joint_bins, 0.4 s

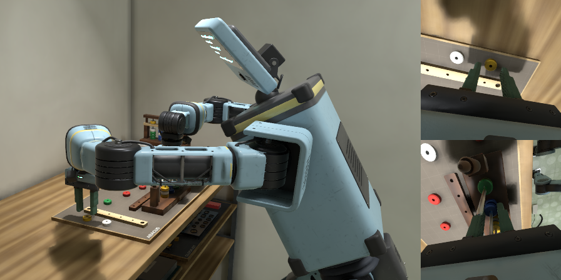R joints 120 18 -89 106 89 -91 -2, 441 -22 70, 0 0 -100, -100 1 0, 25. L joints 123 37 -96 83 92 -85 -45, 593 229 49, 0 0 -100, 100 -1 0, 38. Torso joints 346. Base. Camera -96 1141 573, 32 -91 -26, -94 -34 5

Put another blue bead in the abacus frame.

128 128 128 128 128 128 128 87 128 128 128 128 128 128 128 87 128 128 128 128
